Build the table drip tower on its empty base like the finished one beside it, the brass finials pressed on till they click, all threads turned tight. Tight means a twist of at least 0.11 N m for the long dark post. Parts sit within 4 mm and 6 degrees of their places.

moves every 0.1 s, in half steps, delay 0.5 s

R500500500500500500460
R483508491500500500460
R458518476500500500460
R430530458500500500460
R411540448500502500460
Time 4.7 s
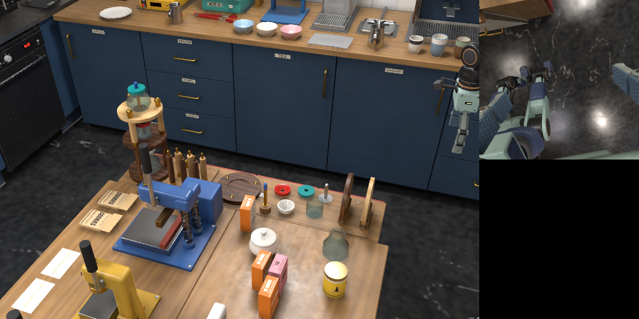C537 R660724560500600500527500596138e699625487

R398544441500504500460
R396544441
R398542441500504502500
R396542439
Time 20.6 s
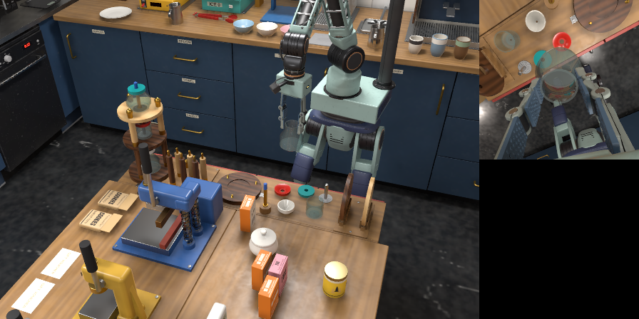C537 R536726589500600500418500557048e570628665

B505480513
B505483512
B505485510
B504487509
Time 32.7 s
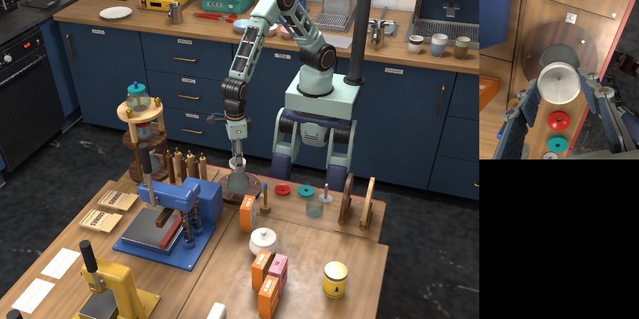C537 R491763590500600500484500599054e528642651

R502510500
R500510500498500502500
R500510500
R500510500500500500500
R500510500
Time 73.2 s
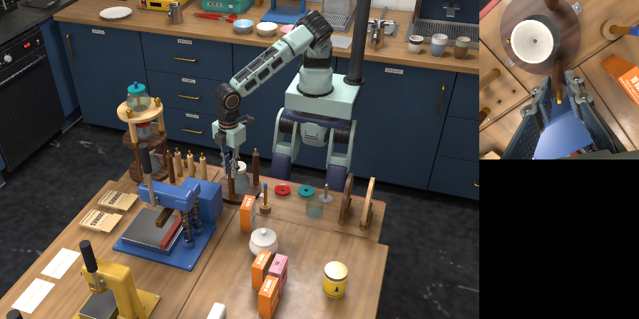C537 R486761575499600500575500434020e556658618

R498500502500450500500
R500500500500406500500
R500500500500384500500
R500500500500382500500
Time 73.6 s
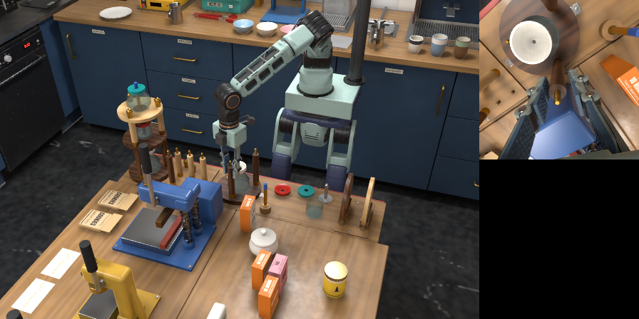C537 R486761575499600500575500434031e556658618

R500500500500382500500
R500500500500380500500
R500498500500380500500e478488518
R500500500500380500500
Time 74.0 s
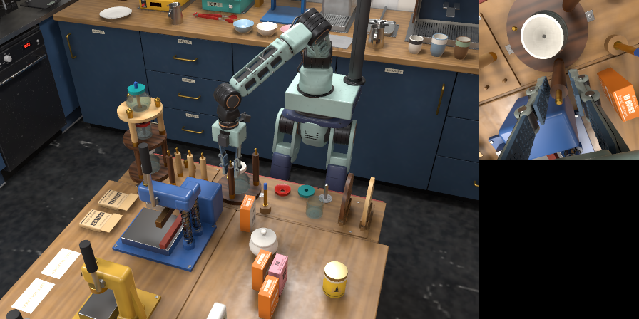C537 R486761575499600500594500465031e553656620

R500500500500382500500
R498500502500380500500
R498500500500380500500
R500500500500382500500
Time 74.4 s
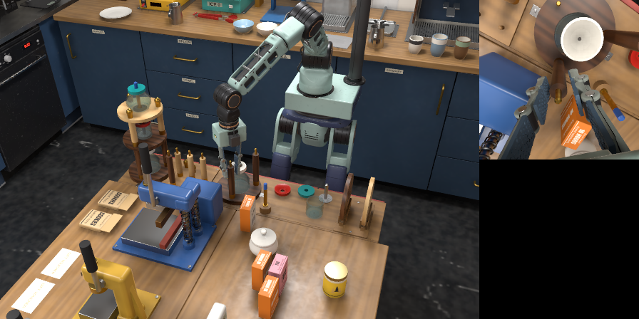C537 R486761575499600500586501551031e548653625

R500500500500380500500
R500500500500382500500
R500500500500382500500
R500500500500382500500
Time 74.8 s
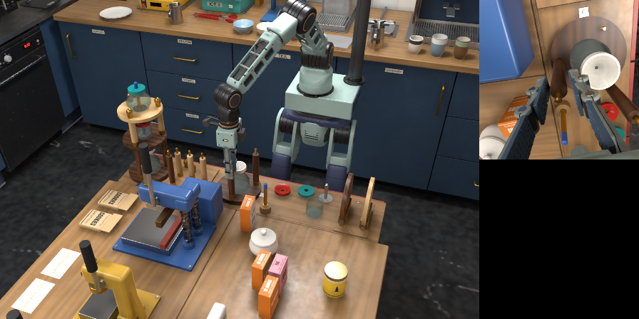C537 R486761575499600500502500600031e541650630

R500500500500380500500
R500500500500380500500
R500500500500380500500
R500500500500380500500
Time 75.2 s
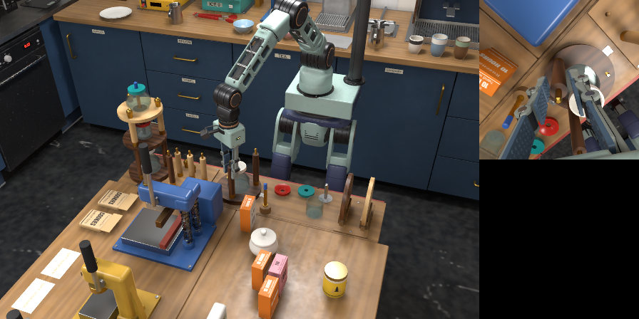C537 R486761575499600500431500572031e537649634

R500500500500382500500
R500500500500382500500
R500500500500380500500
R500500500500380500500
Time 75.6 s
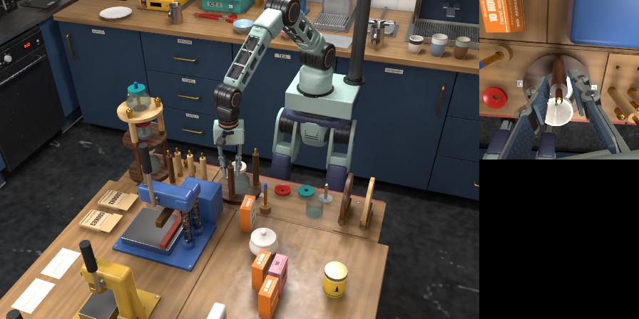C537 R486761575499600500400499491031e531649638

R500500500500382500500
R500500500500382500500
R500500502500380500500
R500500500500390500481
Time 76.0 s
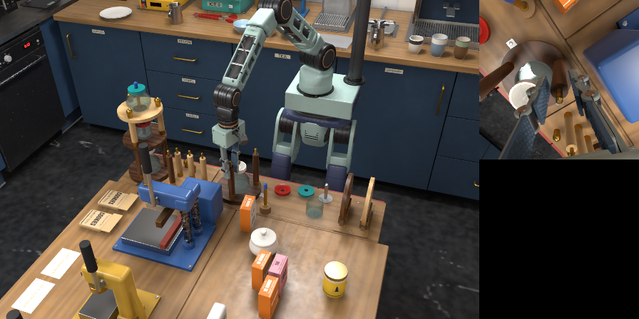C537 R486761575500600500444500417031e525650642

R500500500498430500500
hold
R500500500500498500500
hold
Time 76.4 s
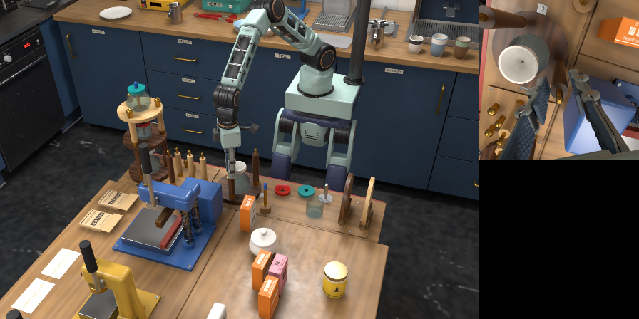C537 R486761575500600500531501405031e519652646

hold
hold
hold
hold
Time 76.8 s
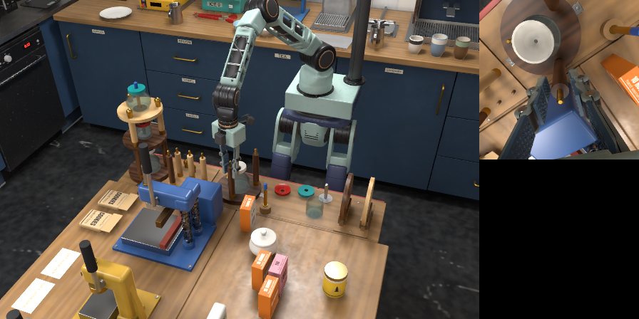C537 R486761576500600500575500434031e515653649

hold
hold
hold
R500500502500548500500
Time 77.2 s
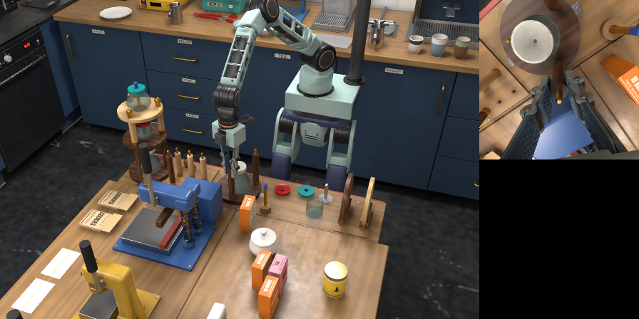C537 R486761575500600500575500433021e515653649

R500502502500598500500
R500502502500620500500
R500500500500620500500
R500500500500620500500
R500500502500620500500
